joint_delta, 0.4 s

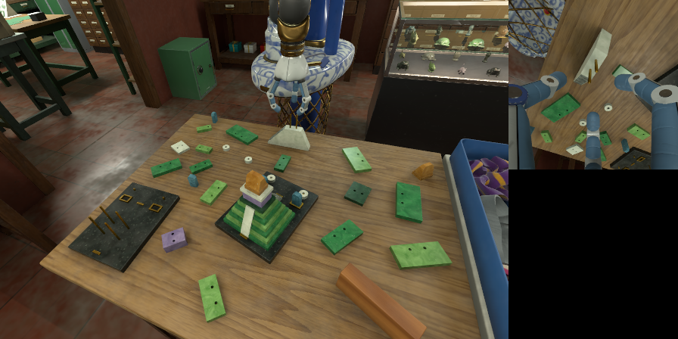R joints -35 22 2 118 -1 40 21, 373 238 954, -1 0 -100, 96 29 -1, 62, tips 0 -44 147, 32 18 146, -32 18 146. Torso joints 571. Base. Camera 929 580 1318, -53 -49 -69, -63 78 -7

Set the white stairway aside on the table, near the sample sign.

R497560498505495435504504t500502500i503502500m497503501
